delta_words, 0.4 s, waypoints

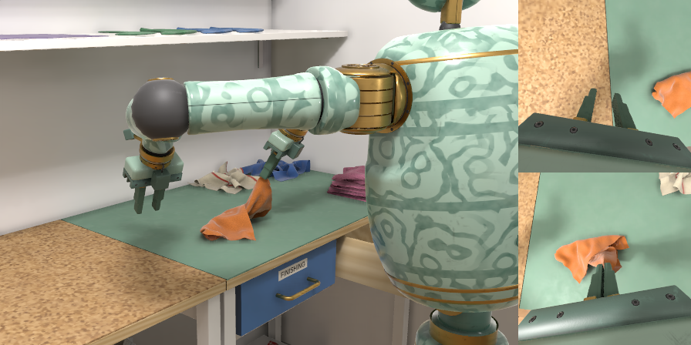R 18 374 1491, -45 86 22, 43 0 90, 2. L -236 388 1266, -23 91 35, 83 -1 56, 30. Base. Camera 1312, 0 24 97, 100 0 0

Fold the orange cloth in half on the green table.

R left 10 up 50 near 7 tipaway 1 cw 3 tipleft 1 close 2 L right 0 B500500500
